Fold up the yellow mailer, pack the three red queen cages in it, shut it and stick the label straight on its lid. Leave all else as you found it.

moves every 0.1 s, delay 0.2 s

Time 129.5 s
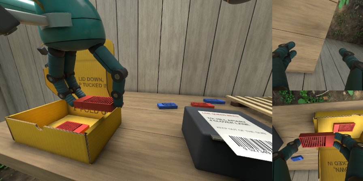C514 R476510294507597523403501525076t500452645i512545647m488545646e542455296 L416507359492599513400491504105t500561646i512439647m488440647e391458284 E503514

R475511525
R486507517
R494504509
hold
R500500501
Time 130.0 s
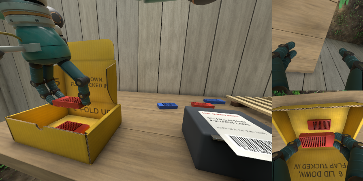C514 R459515305506597523403500525076t500452645i512545647m488545646e531458293 L416507359492599513400491504105t500561646i512439647m488440647e391458284 E503514

hold
R501502502
R503514511e503504501
R506526520
R505531519
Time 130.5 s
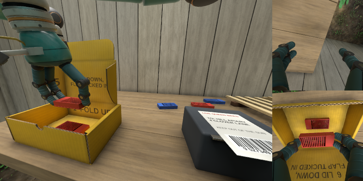C514 R460518307506597524403500524076t500452645i512545647m488545646e531459293 L416507359492599513400491504105t500561646i512439647m488440647e391458284 E503514

R503530512
R501523504
R500517498
R498510493
R497505489
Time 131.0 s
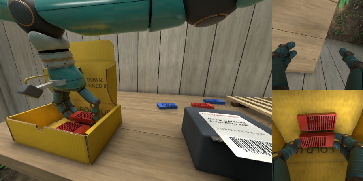C514 R461532312506597524403500524076t500452645i512545647m488545646e532467293 L416507359492599513400491504105t500561646i512439647m488440647e391458284 E503514

R496501485
R496500483
R496500486
R498500491t500507500i500496500m500495500
R499500495t500502500i500498500m500498500
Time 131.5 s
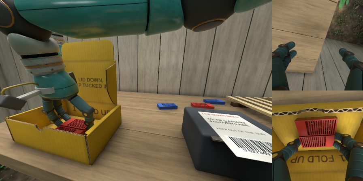C514 R459533305506597524403500524076t500452645i512545647m488545646e531469293 L416507359492599513400491504105t500561646i512439647m488440647e391458284 E503514

Rt500499500i500501500m500501500
Rt500498500i500502500m500502500
Rt500497500i500504500m500503500
Rt500496500i500505500m500504500
Rt500495500i500507500m500507500
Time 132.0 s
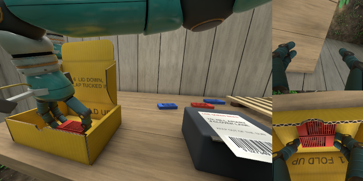C514 R459533304506597524403500524080t500450645i512547647m488547646e530469292 L416507359492599513400491504105t500561646i512439647m488440647e391458284 E503514

Rt500497500i500505500
hold
hold
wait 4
R500498500
R499490497
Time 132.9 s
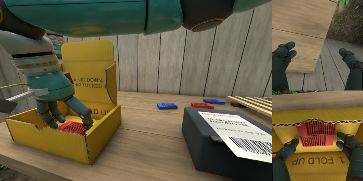C514 R459533304506597524403500524091t500446645i512553647m488553646e530469292 L416507359492599513400491504105t500561646i512439647m488440647e391458284 E503514

R499479494e498485500
R502466491e502477501
R509456488t500498500i500502500m500502500
R527458485
R545465483m500501500
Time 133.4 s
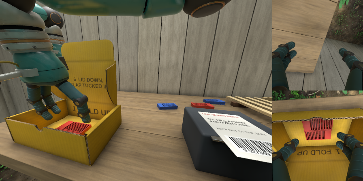C514 R461519300506597524403500524091t500445645i512553647m488554646e532460293 L416507359492599513400491504105t500561646i512439647m488440647e391458284 E503514

R557480483
R562494482e554495509
R563500482e557487504
R564501483499501499500e558485499
R561500490e558492495
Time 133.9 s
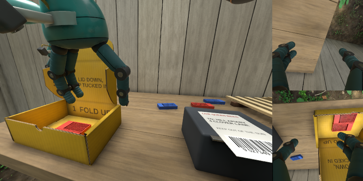C514 R490509291505597524403499524094t500444645i512555647m488555646e559453298 L416507359492599513400491504105t500561646i512439647m488440647e391458284 E503514

R558501500e559498491
R557501518498500499500
R557501533498499499500
R555501539
R553501539
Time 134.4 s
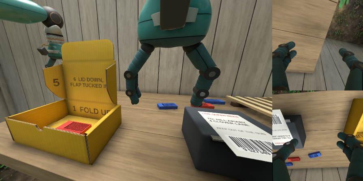C514 R522509296505597523403500524094t500444645i512555647m488555646e593452291 L416507359492599513400491504105t500561646i512439647m488440647e391458284 E503514

R551500540499499500500
R551500542
R550500543
R549500543500499500500
R547500542499499500500
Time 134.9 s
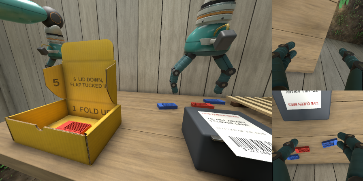C514 R550509318505598521403500523094t500444645i512555647m488555646e616454277 L416507359492599513400491504105t500561646i512439647m488440647e391458284 E503514

R544501539
R539508534
R533515527
R522516518500499500500
R512513510
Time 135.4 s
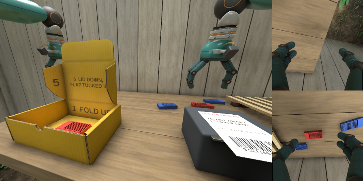C514 R573513338504598520402500522094t500444645i512555647m488555646e621457272 L416507359492599513400491504105t500561646i512439647m488440647e391458284 E503514

R505507505
hold
hold
hold
R501517505500499500500
R502533510
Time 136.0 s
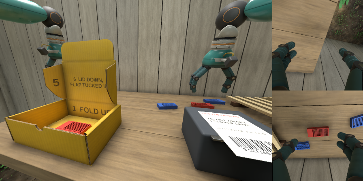C514 R576516341504598520402500521094t500444645i512555647m488555646e622458272 L416507359492599513400491504105t500561646i512439647m488440647e391458284 E503514

R503536510500499499500
R502529508501499499500
R501522505501499500500
R501517504t500502500m500499500
R501511502t500505500i500497500m500497500
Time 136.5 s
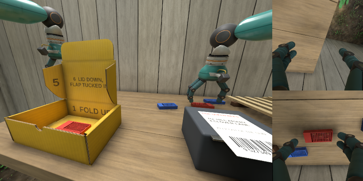C514 R577531345505598520402501520094t500444645i512555647m488555646e620466274 L416507359492599513400491504105t500561646i512439647m488440647e391458284 E503514

R500505501t500504500m500496500
R500503500t500511500i500489500m500489500
Ri500487500m500488500
Rt500508500i500487500m500495500
Rt500495500i500499500m500499500
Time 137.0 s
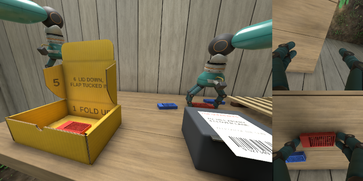C514 R577534346504598521402499519081t500452645i512552646m488548646e620468275 L416507359492599513400491504105t500561646i512439647m488440647e391458284 E503514

Rt500499500i500500501m500496500
Rt500504500i500498501m500493500
Ri500495501m500493500
Rt500509500i500490500m500491500
Rm500490500
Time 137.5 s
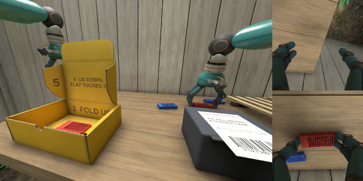C514 R577534346503598521402499519078t500452645i512549646m488545646e620468275 L416507359492599513400491504105t500561646i512439647m488440647e391458284 E503514

hold
Rt500509500m500489500
R501500499
R501490497e501491499
R500475494
R498458491
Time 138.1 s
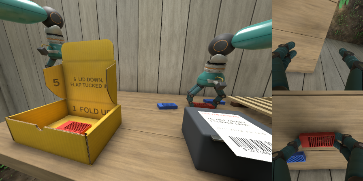C514 R577534346504598521402500519076t500452646i512545646m488544647e620466274 L416507359492599513400491504105t500561646i512439647m488440647e391458284 E503514

R495452486
R488463480
R479479473499501500500
R467488466
R457491460500501500500e493491506
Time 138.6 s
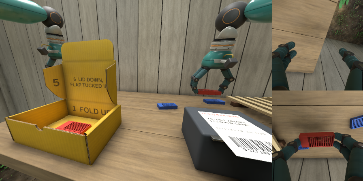C514 R573515338504598521402500519076t500452646i512545646m488544647e622458271 L416507359492599513400491504105t500561646i512439647m488440647e391458284 E503514

R448493455500502500500
R442494452
R439496452499501500500
R438497453499501500500
R440498457500502500500e452495533
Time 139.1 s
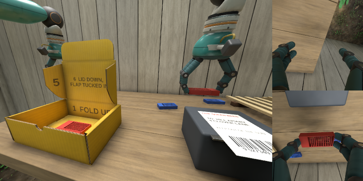C514 R547510315505598521402500522075t500452646i512545646m488544647e613455280 L416507359492599513400491504105t500561646i512439647m488440647e391458284 E503514

R442499459
R443500461
R443501464499501501500
R443501480
R443500498
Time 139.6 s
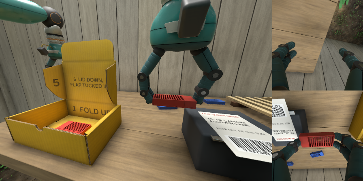C514 R515510291506598521403501523075t500452646i512545646m488544647e581454296 L416507359492599513400491504105t500561646i512439647m488440647e391458284 E503514

R439500510
R437500517
R438501520
R441503521e446498491
R451507525501500501500e458502491
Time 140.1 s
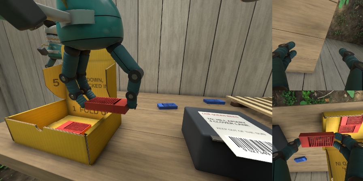C514 R482510292506598520403501525075t500452646i512545646m488544647e548454297 L416507359492599513400491504105t500561646i512439647m488440647e391458284 E503514

R463511529e468507492
R476512524
R486507517
R495504509
R499501503
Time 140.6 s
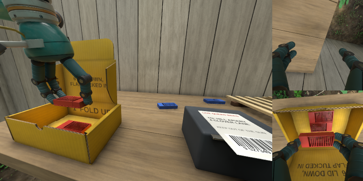C514 R461514304506598520403501525075t500452646i512545646m488544647e532456293 L416507359492599513400491504105t500561646i512439647m488440647e391458284 E503514

hold
hold
R504512512
R507525522
R507530521
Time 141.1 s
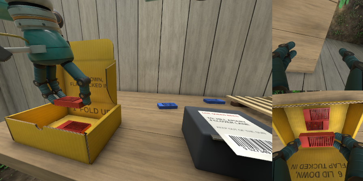C514 R460516308505598521403500525075t500452646i512545646m488544647e532458293 L416507359492599513400491504105t500561646i512439647m488440647e391458284 E503514

R504527513
R502525507
R500520503
R500513501
R500507500499500500500t500507499i500496500m500493499
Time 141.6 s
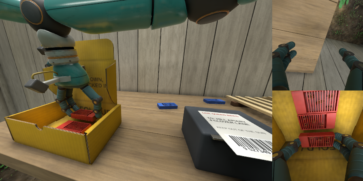C514 R462531315505598521403500525075t500452646i512545646m488544647e533466294 L416507359492599513400491504105t500561646i512439647m488440647e391458284 E503514

Rt500502500i500499500m500498500
Rt500499500i500501500m500501500
Rt500498500i500502500m500502500
Rt500497500i500504500m500503500
Rt500496500i500505500m500504500
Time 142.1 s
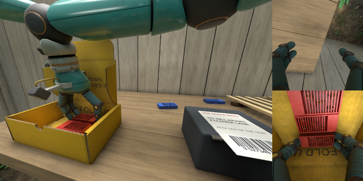C514 R462533314505598520403500524079t500450646i512546646m488546647e533467294 L416507359492599513400491504105t500561646i512439647m488440647e391458284 E503514

Rt500495500i500507500m500507500
Rt500497500
hold
hold
hold
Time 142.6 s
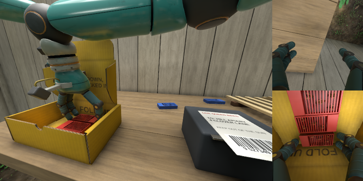C514 R462533315505598520403500525091t500445646i512553646m488553647e533467294 L416507359492599513400491504105t500561646i512439647m488440647e391458284 E503514

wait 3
R500498499
R500488497
R499476492e501483500
R498465479
R501459466
R517464462500500500500
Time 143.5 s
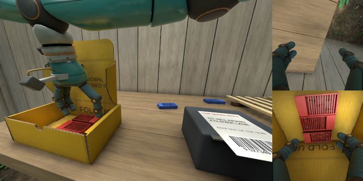C514 R462523310505598520403500525091t500445646i512553646m488553647e534461294 L416507359492599513400491504105t500561646i512439647m488440647e391458284 E503514

R534472466
R546481473
R552488478e545490507
R556493482
R557496485
